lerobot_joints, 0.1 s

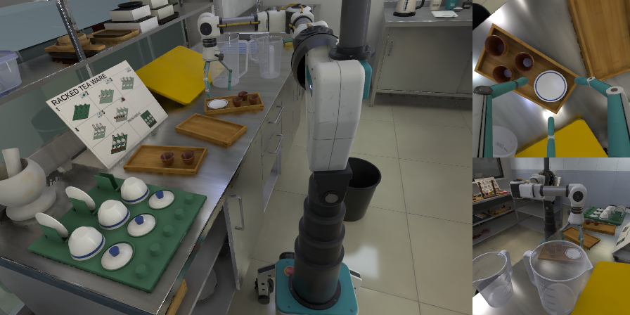R joints 79 92 -76 100 91 -90 -4, 421 -641 939, 0 1 -100, 98 21 0, 112, tips 0 -62 199, 54 32 199, -54 31 200. Torso joints 339. Base. Camera 147 618 1475, 13 -80 -59, -99 -10 -9
{"j1.pos": 79.0, "j2.pos": 92.0, "j3.pos": -75.6, "j4.pos": 99.9, "j5.pos": 90.7, "j6.pos": -90.5, "j7.pos": -3.9, "grip.pos": 64, "thumb_x.pos": 0.0, "thumb_y.pos": -62.4, "thumb_z.pos": 199.2, "index_x.pos": 54.3, "index_y.pos": 31.6, "index_z.pos": 199.5, "middle_x.pos": -54.4, "middle_y.pos": 31.1, "middle_z.pos": 199.7, "t1.pos": 338.5, "forward.pos": 0.0, "left.pos": 0.0, "turn_left.pos": 0.0}

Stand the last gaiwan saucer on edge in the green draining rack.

{"j1.pos": 78.8, "j2.pos": 92.1, "j3.pos": -75.6, "j4.pos": 99.8, "j5.pos": 90.1, "j6.pos": -90.5, "j7.pos": -4.0, "grip.pos": 65, "thumb_x.pos": 0.0, "thumb_y.pos": -62.6, "thumb_z.pos": 199.2, "index_x.pos": 54.9, "index_y.pos": 31.4, "index_z.pos": 199.4, "middle_x.pos": -54.4, "middle_y.pos": 31.0, "middle_z.pos": 199.7, "t1.pos": 338.5, "forward.pos": 0.0, "left.pos": 0.0, "turn_left.pos": 0.0}
